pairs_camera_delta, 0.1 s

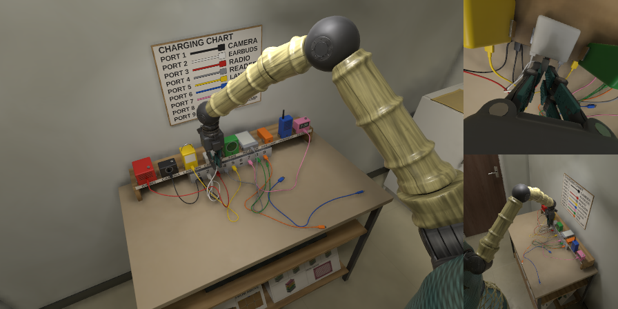R -67 31 1110, 7 77 63, 91 -31 28, 11. Base. Camera 852, -5 -76 -64

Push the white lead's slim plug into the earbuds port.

position x=-2 y=-3 z=+4 rotation rx=+0.2 ry=-0.1 rz=+0.0 grip=-11 | base forward=+0 left=+0 turn_left=+0.0
